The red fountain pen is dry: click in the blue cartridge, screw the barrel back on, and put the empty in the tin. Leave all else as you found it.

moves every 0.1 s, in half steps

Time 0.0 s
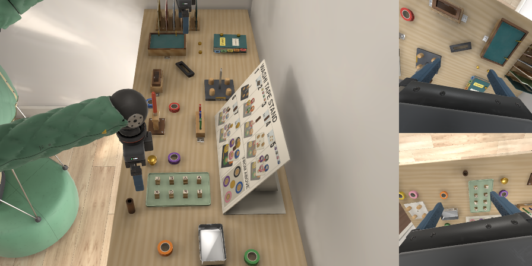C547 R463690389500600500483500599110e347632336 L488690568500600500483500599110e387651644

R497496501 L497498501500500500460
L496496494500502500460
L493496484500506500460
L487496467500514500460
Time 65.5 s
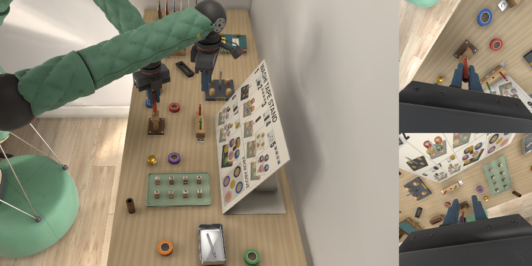C547 R508672453500600500478500402030e401624385 L465711478500600500591500541013e379599555

L497498503499610502500
L496498500500614500500
L496498500500610500500
L496498500499612502500e550560543
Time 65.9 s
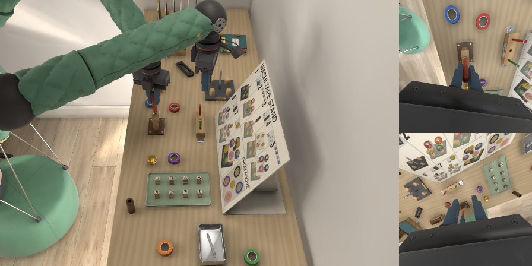C547 R508672453500600500478500402030e400624384 L465711478501600501592500461013e387607567

L497498501499614502500
L497498501497612501500
L496498500499612502500
L496498500499614502500
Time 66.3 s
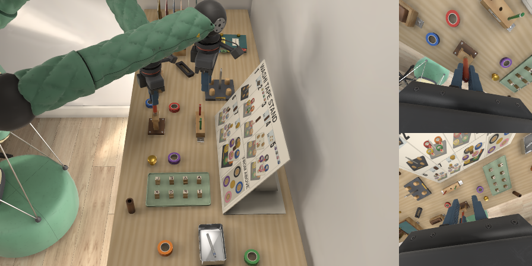C547 R508672453500600500478500402030e400624384 L465711478500600501532501405013e395617577

L496498500499612502500e538564524
L497498501499610502500
L496498500499614502500
L497498501499614502500e534566518
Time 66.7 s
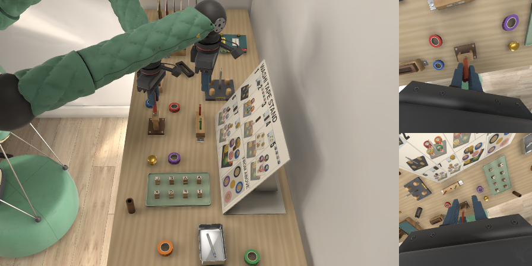C547 R508672453500600500478500402030e400624384 L465711478500600501450501413013e400627584

L497498501499610502500
L496498500499612502500
L496498500499612502500e527558508
L496500500499614502500
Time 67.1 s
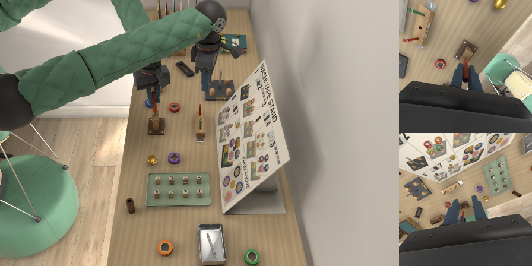C547 R508672453500600500478500402030e400624384 L465711478500600500403500477013e405637588

L496500500500614500500e523552503
L496500500499610502500
L496500500499614502500
L496500500499612502500e520552497
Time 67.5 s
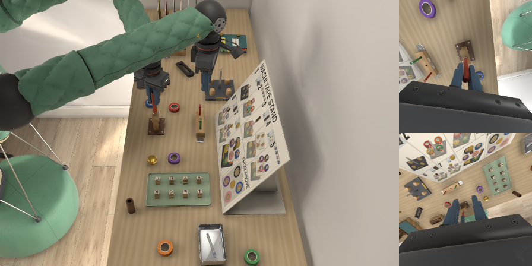C547 R508672453500600500478500402030e400624384 L465711478500600500418500557013e408645591

L496500500499612502500
L496500500499612502500
L496500500499614502500e516544493
L496500500499612502500
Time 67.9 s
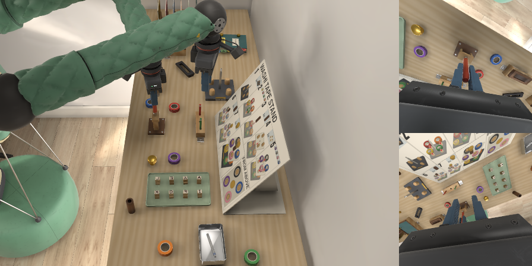C547 R508672453500600500478500402030e400624384 L465711478500600500487500599013e410652592

L496500500500612500500
L496500500500614500500
L496500500499606502500e512534492
L496500500499596502500
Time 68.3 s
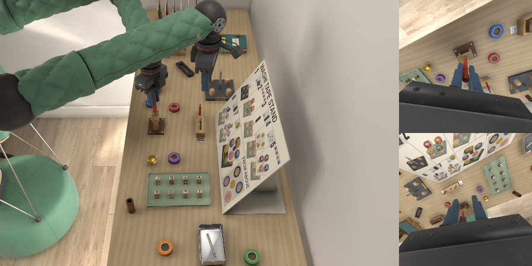C547 R508672453500600500478500402030e400624384 L465711478501600500557500582013e412658593

L496500500500568500500
L496500500500534500500
hold
hold
